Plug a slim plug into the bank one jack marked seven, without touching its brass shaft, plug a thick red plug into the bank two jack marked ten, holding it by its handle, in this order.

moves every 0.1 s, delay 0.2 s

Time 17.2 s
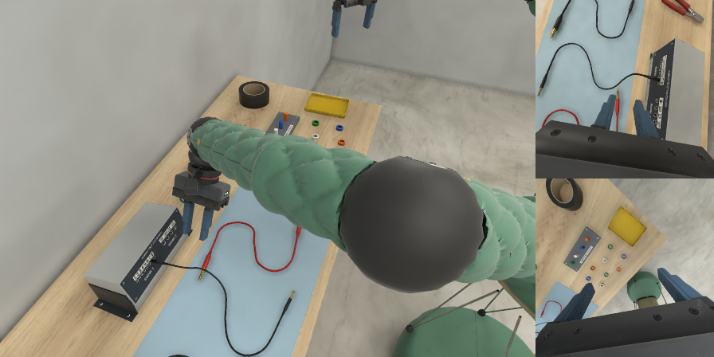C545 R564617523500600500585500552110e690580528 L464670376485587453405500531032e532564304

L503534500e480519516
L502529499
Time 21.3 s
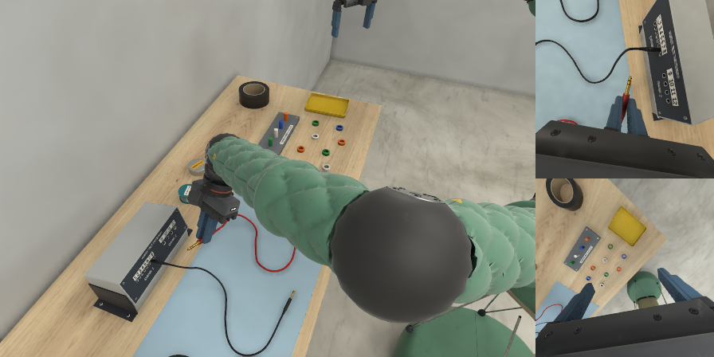C545 R564617523500600500585500552110e690580528 L465677380469591472432500574010e534569294

L500495497501519498500e503508488
L500496498501518498500e501510489
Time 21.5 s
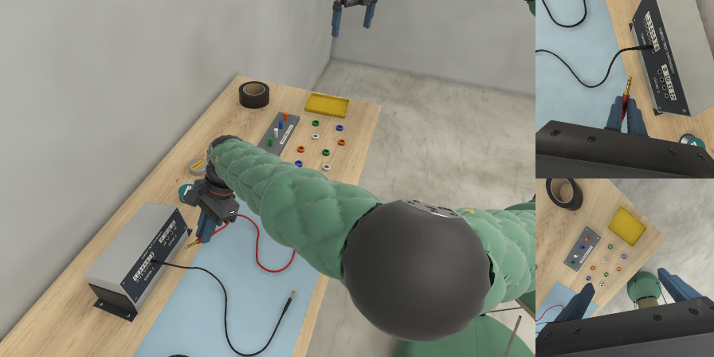C545 R564617523500600500585500552110e690580528 L465676380467592477444500583010e537569291

L500496498501518497500e501509489
L500496497501518497500
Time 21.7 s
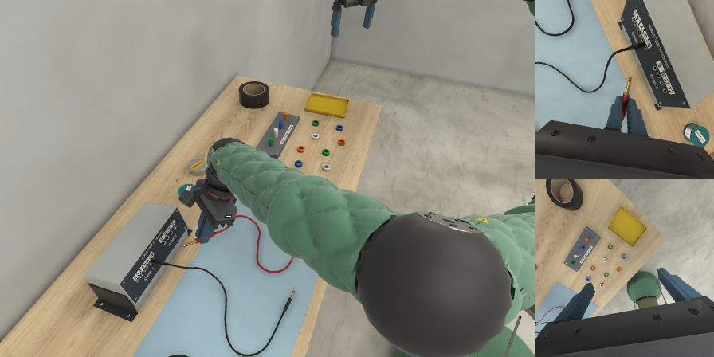C545 R564617523500600500585500552110e690580528 L464676379466592481453500588010e538570287

L500496497501518498500
L500496497501518498500
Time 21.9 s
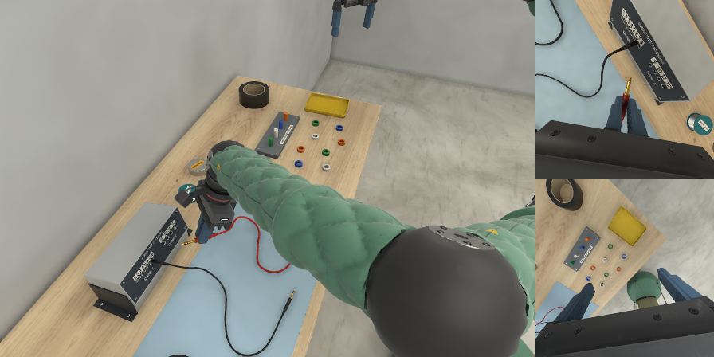C545 R564617523500600500585500552110e690580528 L464675379466593487465501594010e540571284

L499496497501518497500
L499496498501518497500
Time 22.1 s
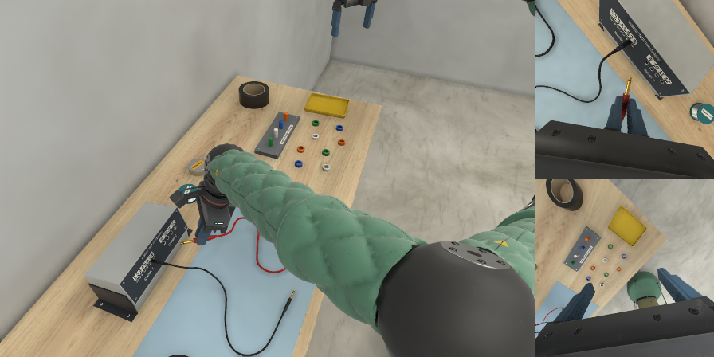C545 R564617523500600500585500552110e690580528 L464675378466594492478500598010e542572281

L498497498500518497500
L498497498500518497500
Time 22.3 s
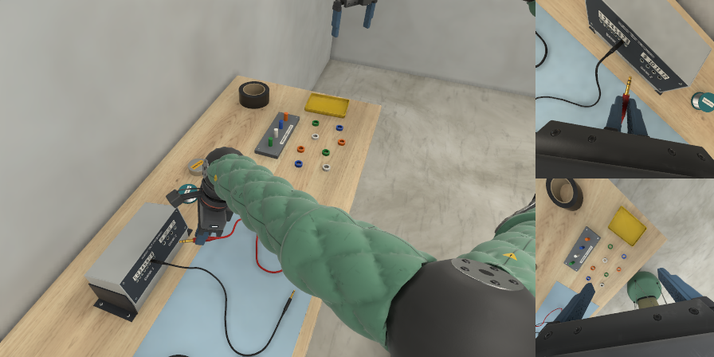C545 R564617523500600500585500552110e690580528 L463674378468595497492500600010e543574278

L498498498500518498500
L497499498500518498500
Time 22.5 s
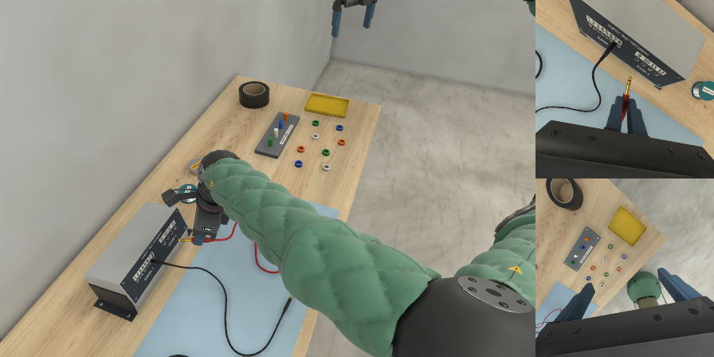C545 R564617523500600500585500552110e690580528 L462674378470595502505500600010e543576276

L493500499499517497500
L491501501499515498500
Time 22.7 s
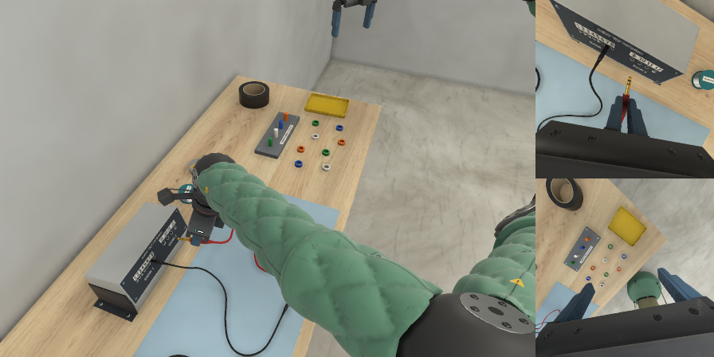C545 R564617523500600500585500552110e690580528 L462674377472596506519500598010e543578273

L491502502499509499500
L493502502500503500500
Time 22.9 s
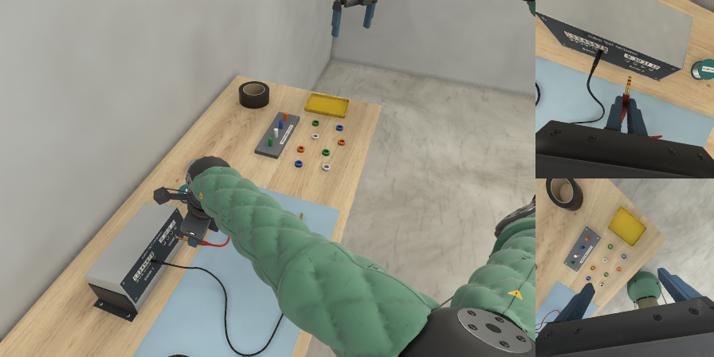C545 R564616523500600500585500552110e690580528 L460674377475596508531500595010e542582273

L497499502
L500498500
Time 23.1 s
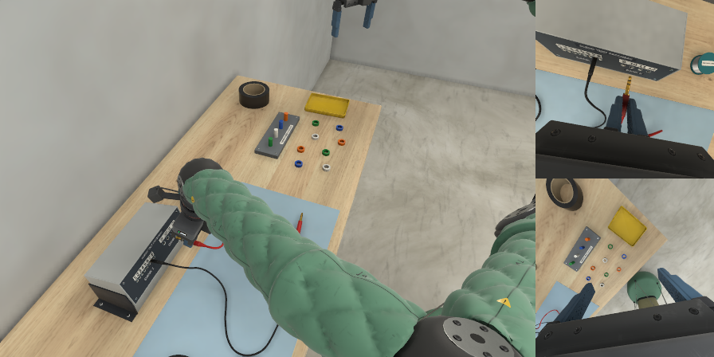C545 R563617523500600500585500552110e690581528 L457676378476597509536500593010e540583273

hold
hold
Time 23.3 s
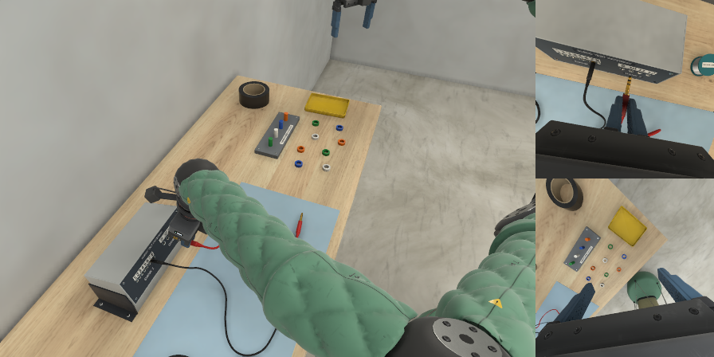C545 R564617523500600500585500552110e690580528 L457676378476597510536500593010e540583273

hold
hold
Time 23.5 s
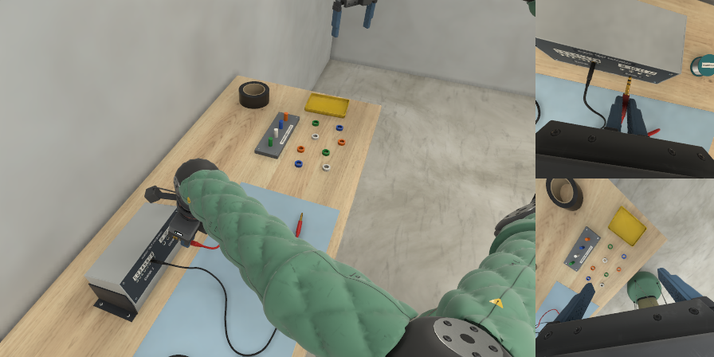C545 R564616523500600500585500552110e690580528 L457676378476597510536500593010e540583273

hold
L501498501498501495500
L500498501496501491500e481514512
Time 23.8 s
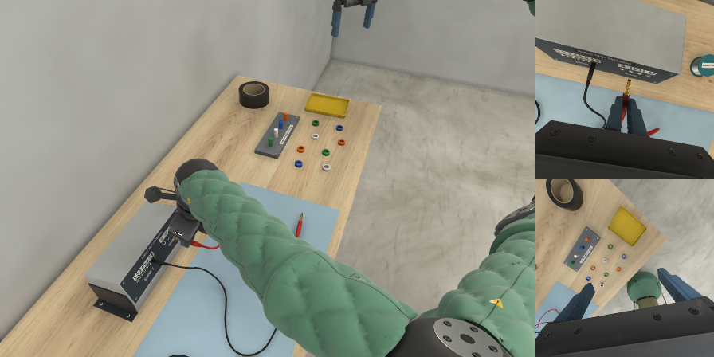C545 R564617523500600500585500552110e690580528 L457676378476597510536500593010e540583273

L499499501496501489500
L498498501496500490500
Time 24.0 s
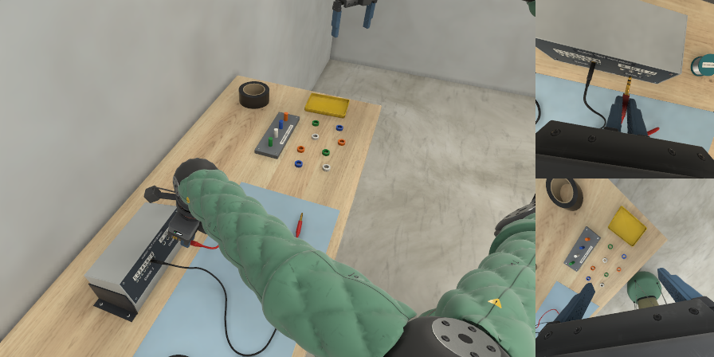C545 R564616523500600500585500552110e690580528 L457676379481598508537500593010e537585275

L499499500496500491500
L500498499497500494500
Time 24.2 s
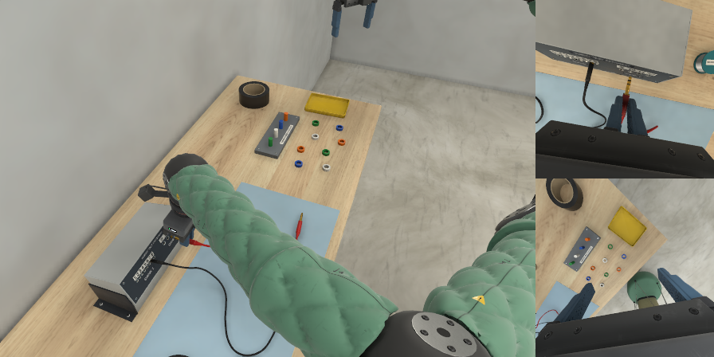C545 R564617523500600500585500552110e690580528 L456676379489599505537500593010e534588277

L502498500499500497500
L502497500
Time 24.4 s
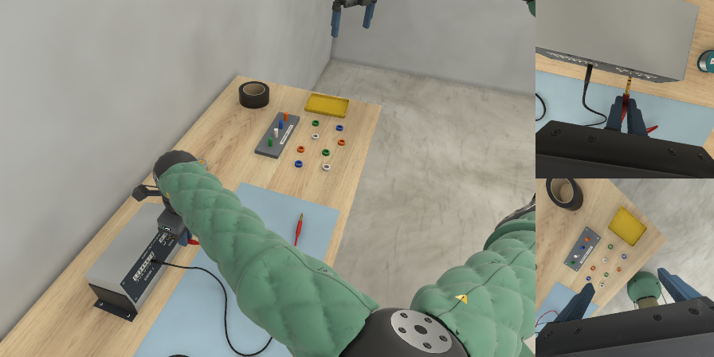C545 R563617523500600500585500552110e690580528 L455676379495600502537500593010e532590279

hold
hold
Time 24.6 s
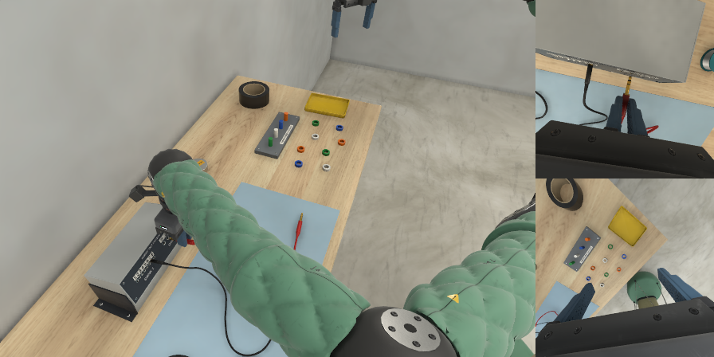C545 R564617523500600500585500552110e690580528 L455676379496600502537500593010e532590279

hold
L499498500
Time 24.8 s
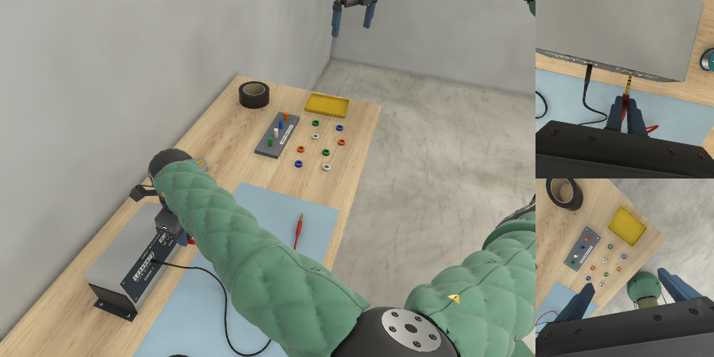C545 R564616523500600500585500552110e690580528 L455676379496600502537500593010e532590279

L497498500
L497499501
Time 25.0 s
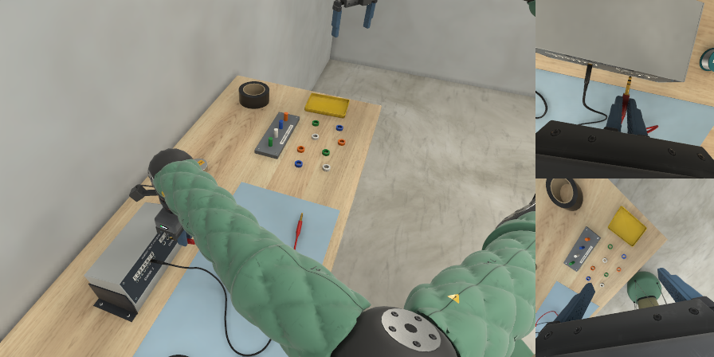C545 R564617523500600500585500552110e690580528 L455676379496600502537500593010e532590279

L496500502
L495500502
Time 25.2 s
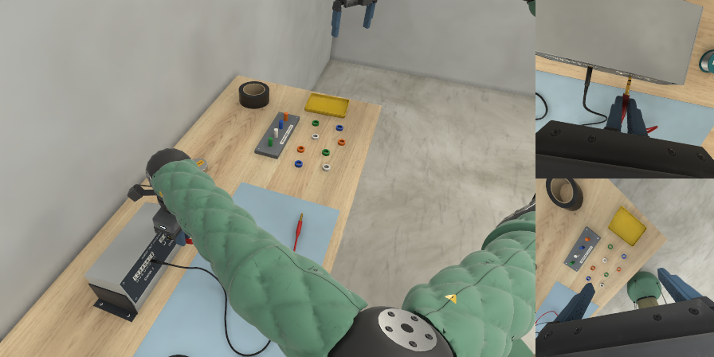C545 R564617523500600500585500552110e690580528 L454676379496600502537500593010e531591279

L495500502
L495500502
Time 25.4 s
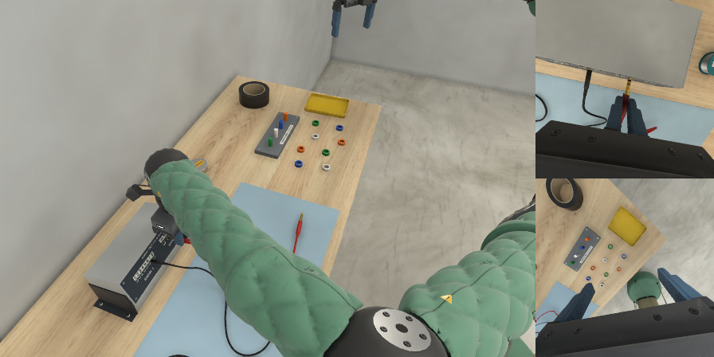C545 R564617523500600500585500552110e690580528 L453677380496600502537500593010e530592280

L494500502
L493500503
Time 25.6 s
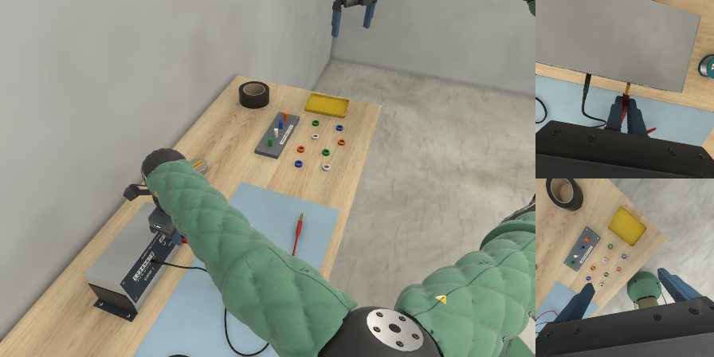C545 R564617523500600500585500552110e690580528 L451677380496600501537500593010e529593280

L493500503
L494500502
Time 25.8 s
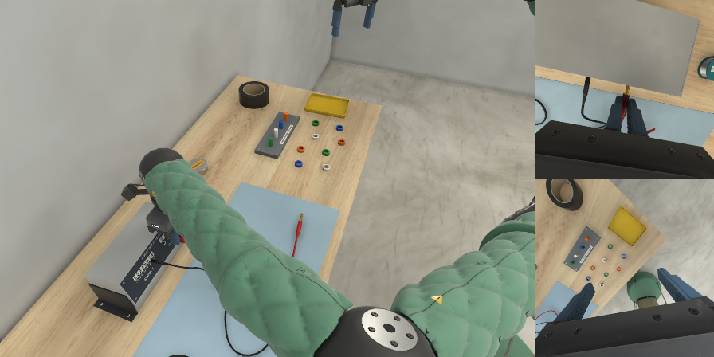C545 R564616523500600500585500552110e690580528 L450677381497600501537500593010e528595281

L492501503
L490501503
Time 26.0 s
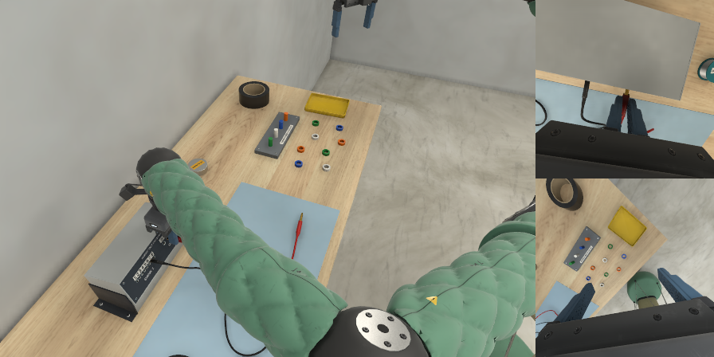C545 R564616523500600500585500552110e690580528 L450678381498600501537500593010e527596282

L491501503
hold
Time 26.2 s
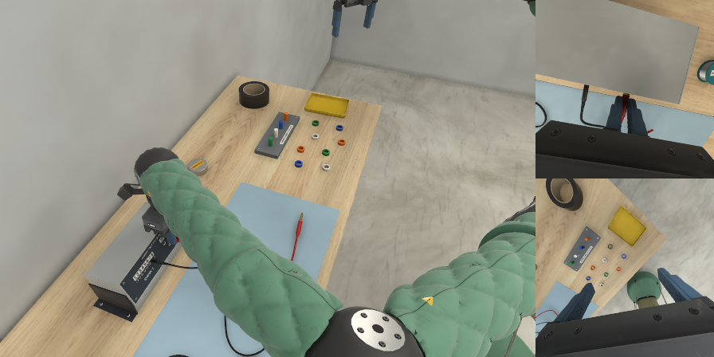C545 R564617523500600500585500552110e689581528 L448678382497600501537500593010e526597283

hold
hold
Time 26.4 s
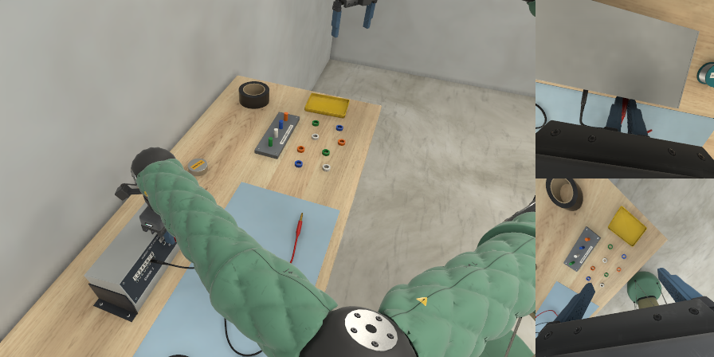C545 R564616523500600500585500552110e689581528 L447678382498600501537500593010e525598283

hold
L499498500
L501498499
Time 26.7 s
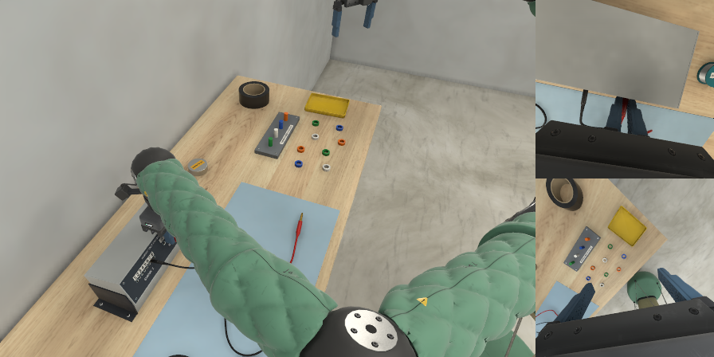C545 R564616523500600500585500552110e689581528 L447678382498600501537500593010e525598283

L502497499
hold
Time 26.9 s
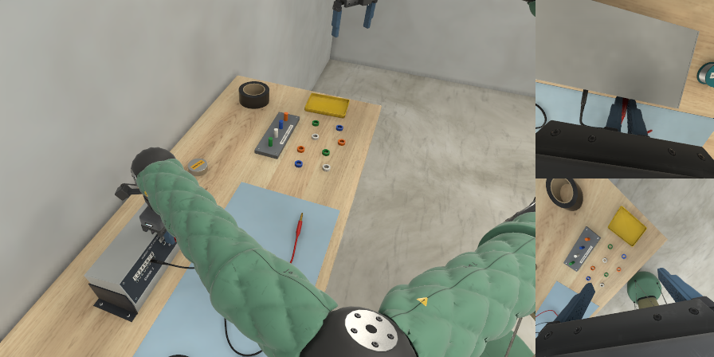C545 R563617523500600500585500552110e689581528 L447678382498600501537500593010e526598283

R503497499 L502497500
hold
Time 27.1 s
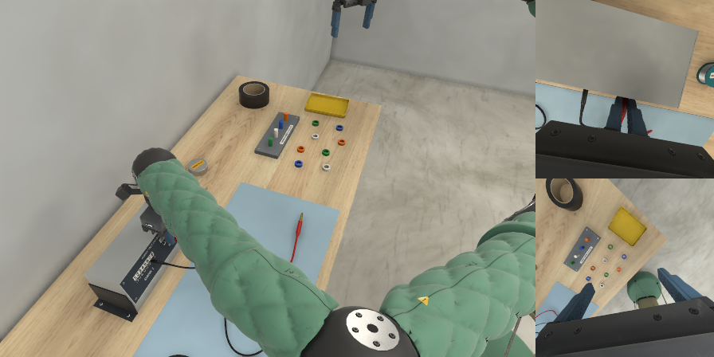C545 R563617523500600500585500552110e690580528 L447678382497600501537500593010e526597282

hold
hold
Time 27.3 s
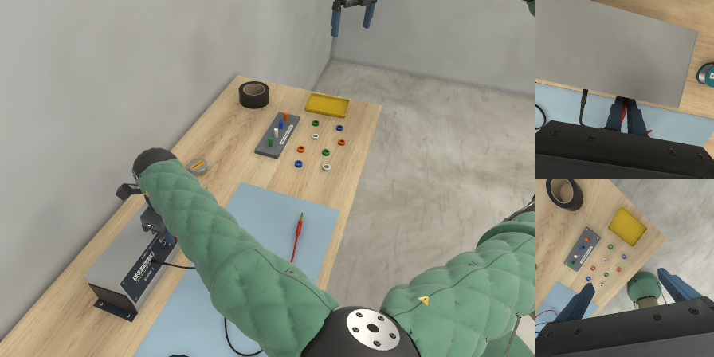C545 R564617523500600500585500552110e690580528 L447678382497600501537500593010e526597282

L502497500500500500521
hold
hold
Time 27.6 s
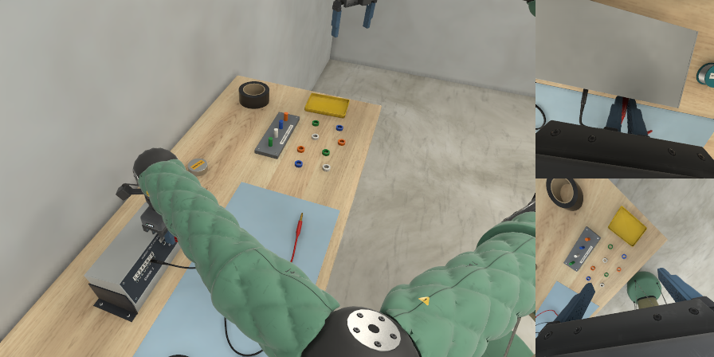C545 R564616523500600500585500552110e690580528 L447678382497600501537500593010e526597282

hold
L501498499
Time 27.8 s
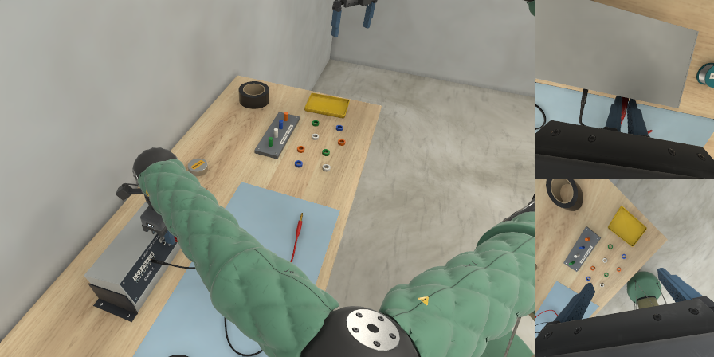C545 R564616523500600500585500552110e690580528 L448678382497600501537500593031e526597282

hold
L502493499
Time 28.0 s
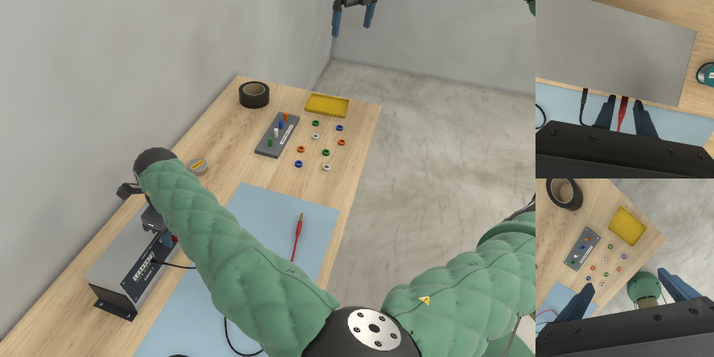C545 R564616523500600500585500552110e690580528 L448678382497600501537500593031e526597282

L503483499e498499504
L506469498
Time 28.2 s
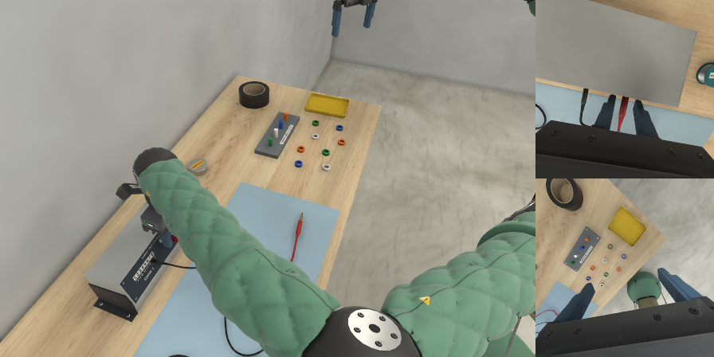C545 R564616523500600500585500552110e690580528 L448678382497600501537500593031e527597282

L510458497
L517452494
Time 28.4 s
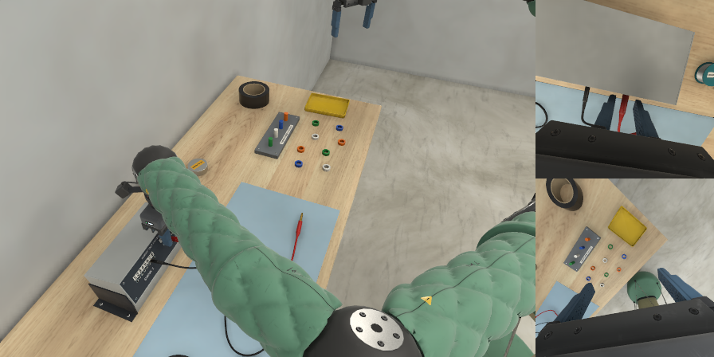C545 R563617523500600500585500552110e690580528 L448674381497600501537500593031e528593282

L525454491
L528462490
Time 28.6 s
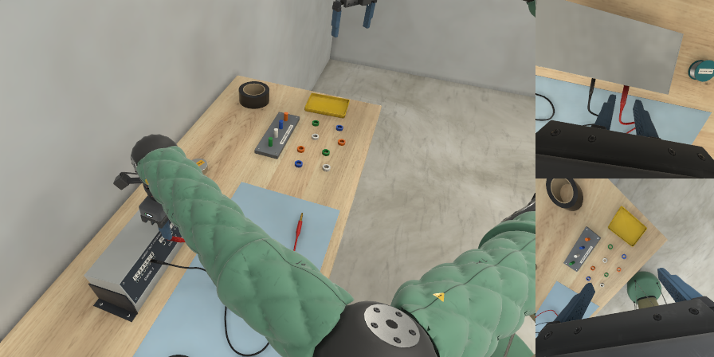C545 R564616523500600500585500552110e690580528 L450665381496600501537500593031e532589280

L524470491e513485494
L516482494
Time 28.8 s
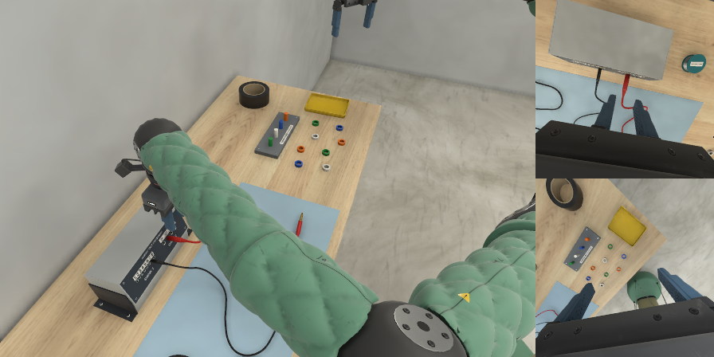C545 R564616523500600500585500552110e690580528 L456655378496600501537500593031e537584277

L508491497
hold
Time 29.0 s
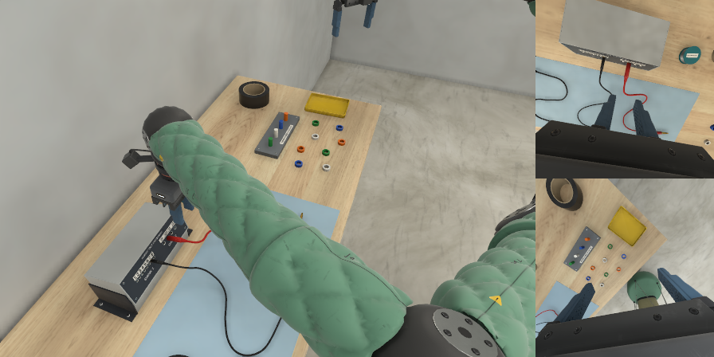C545 R564616523500600500585500552110e690580528 L460650377496600501537500593031e540581275

hold
hold
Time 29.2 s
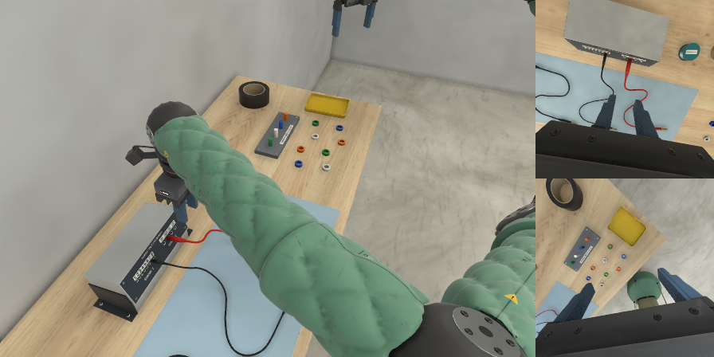C545 R564617523500600500585500552110e689580528 L461649376496600501537500593031e540581275

hold
hold
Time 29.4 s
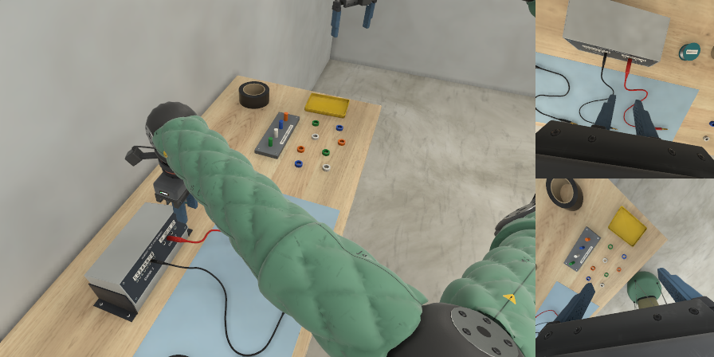C545 R563617523500600500585500552110e690580528 L461649376497600501537500593031e540581275

hold
hold
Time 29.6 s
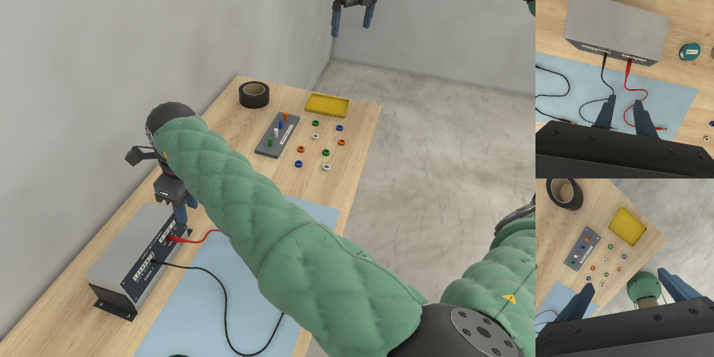C545 R564616523500600500585500552110e690580528 L461649376497600501537500593031e540581275

hold
hold
L502498499
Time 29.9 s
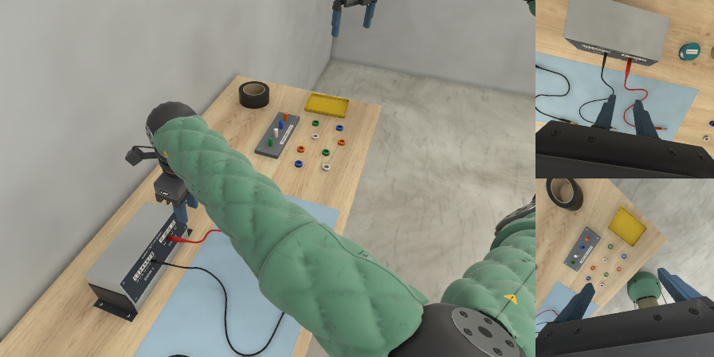C545 R564617523500600500585500552110e690580528 L461649376497600501537500593031e540581275

hold
hold
hold
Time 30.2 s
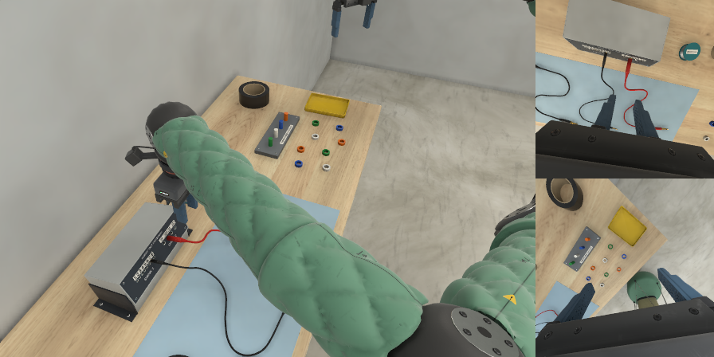C545 R564616523500600500585500552110e690580528 L461649376497600501537500593031e540581275

hold
hold
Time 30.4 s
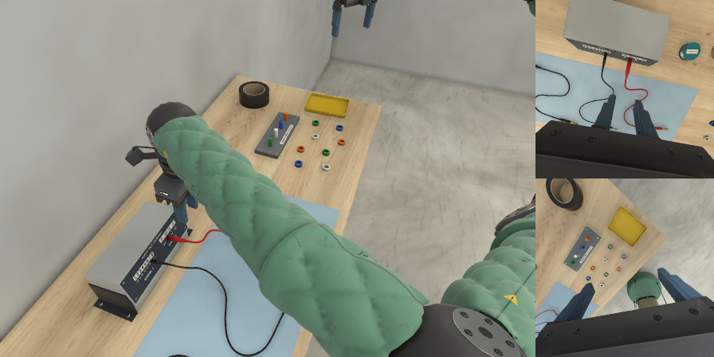C545 R564616523500600500585500552110e690580528 L461649376497600501537500593031e540581275

hold
hold
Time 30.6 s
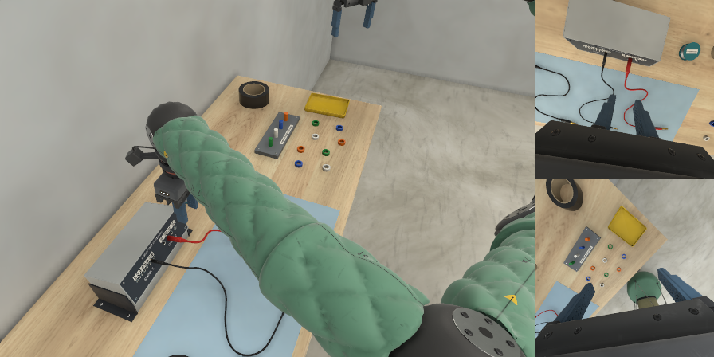C545 R564616523500600500585500552110e690580528 L461649376497600501537500593031e540581275

done
